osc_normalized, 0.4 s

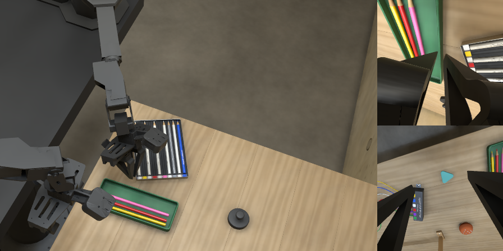R 337 -271 192, -2 -3 -100, 3 100 -3, 66. L 409 -51 55, 33 -31 -89, 24 94 -23, 9. Camera 640 -673 1212, -11 57 -81, 94 33 11

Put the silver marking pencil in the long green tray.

[0.000, 0.000, 0.000, 0.000, 0.000, 0.000, -1.00, 0.128, 0.585, 0.088, 0.165, -0.076, -0.625, 0.72]
